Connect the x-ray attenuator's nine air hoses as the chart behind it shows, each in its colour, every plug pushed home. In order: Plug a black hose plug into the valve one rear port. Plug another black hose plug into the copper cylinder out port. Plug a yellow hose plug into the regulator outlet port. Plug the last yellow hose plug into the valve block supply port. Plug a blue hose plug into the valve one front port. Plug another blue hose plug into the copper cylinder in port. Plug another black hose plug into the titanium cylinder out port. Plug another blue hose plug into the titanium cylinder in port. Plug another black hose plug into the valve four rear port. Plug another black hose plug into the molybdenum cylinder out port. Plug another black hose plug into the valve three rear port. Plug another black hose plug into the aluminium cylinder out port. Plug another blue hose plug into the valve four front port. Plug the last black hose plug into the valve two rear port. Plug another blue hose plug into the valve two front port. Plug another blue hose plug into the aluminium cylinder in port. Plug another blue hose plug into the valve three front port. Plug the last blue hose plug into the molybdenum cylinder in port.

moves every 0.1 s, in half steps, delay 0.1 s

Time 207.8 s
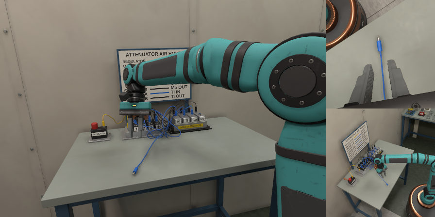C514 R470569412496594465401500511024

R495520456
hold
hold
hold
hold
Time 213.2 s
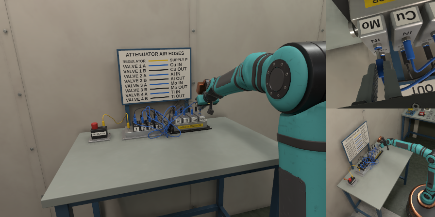C514 R550567517482559578403500477011

R499496498
hold
hold
hold
R499496498
R497496497
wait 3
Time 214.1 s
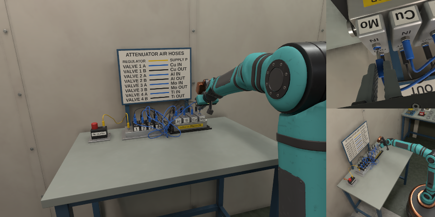C514 R550567517482559578403500477011

hold
R499500498
R500502498
R500506498
R501512496
R499518496
R499524496
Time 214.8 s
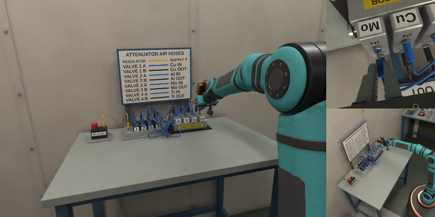C514 R550569517482559578403500477011

R499530498
R499538498
R499532498
R498528500
R498506500
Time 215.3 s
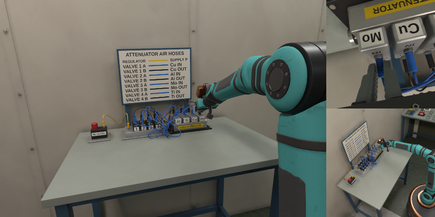C514 R550572517482557580403500477011

R498494500
R499492498
hold
R499492498
hold
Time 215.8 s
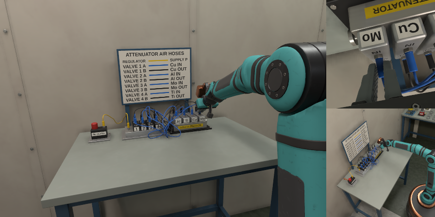C514 R550572517482560578403500477011

hold
R499496496
hold
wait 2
R499496498500500500513
hold
